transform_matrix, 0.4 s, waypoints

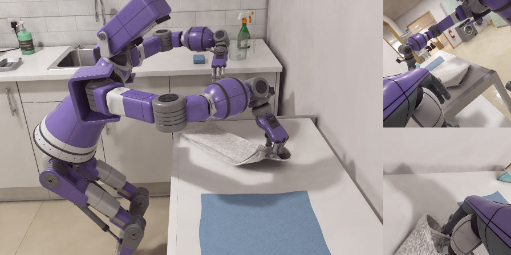R 639 -308 66, -5 18 -98, 59 -79 -17, 3, tips 16 29 125, 22 48 125, 4 47 126, -13 47 121. L 490 220 113, -4 -26 -97, 13 96 -26, 45, tips 15 -17 124, 21 -77 125, 4 -77 125, -12 -77 121. Camera 375 -1399 712, 0 89 -45, 100 -2 -3
right matrix: 0.804 0.593 -0.047 0.639 0.591 -0.787 0.179 -0.308 0.069 -0.172 -0.983 0.066; gripper: 0.003; thumb: 0.016 0.029 0.125; index: 0.022 0.048 0.125; middle: 0.004 0.047 0.126; ring: -0.013 0.047 0.121
left matrix: -0.990 0.135 -0.039 0.490 0.140 0.956 -0.257 0.220 0.003 -0.260 -0.966 0.113; gripper: 0.045; thumb: 0.015 -0.017 0.124; index: 0.021 -0.077 0.125; middle: 0.004 -0.077 0.125; ring: -0.012 -0.077 0.121

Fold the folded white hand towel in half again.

right matrix: 0.804 0.593 -0.049 0.631 0.591 -0.786 0.180 -0.297 0.068 -0.174 -0.982 0.095; gripper: 0.000; thumb: 0.018 0.053 0.117; index: 0.019 0.037 0.120; middle: 0.005 0.040 0.122
left matrix: -0.990 0.134 -0.039 0.490 0.140 0.956 -0.257 0.220 0.003 -0.260 -0.966 0.113
